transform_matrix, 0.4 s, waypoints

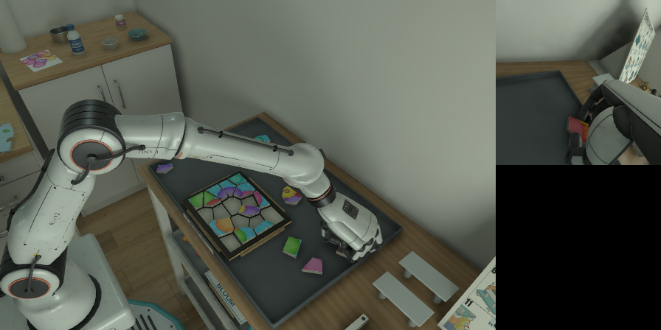R 695 -310 12, 0 0 -100, 51 -86 0, 15, tips 24 40 155, 24 92 157, 9 61 97, -14 57 86, -30 57 78. Base. Camera 194 -623 807, 41 61 -68, 82 -58 -3
matrix: 0.862 0.508 0.001 0.695 0.508 -0.862 0.003 -0.310 0.002 -0.002 -1.000 0.012; gripper: 0.015; thumb: 0.024 0.040 0.155; index: 0.024 0.092 0.157; middle: 0.009 0.061 0.097; ring: -0.014 0.057 0.086; little: -0.030 0.057 0.078
base: 0.000 0.000 0.000

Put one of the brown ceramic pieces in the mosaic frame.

matrix: 0.861 0.508 0.001 0.695 0.508 -0.861 0.003 -0.309 0.002 -0.002 -1.000 0.026; gripper: 0.000; thumb: 0.024 0.047 0.153; index: 0.025 0.085 0.154; middle: 0.009 0.062 0.091; ring: -0.014 0.059 0.081; little: -0.030 0.059 0.074
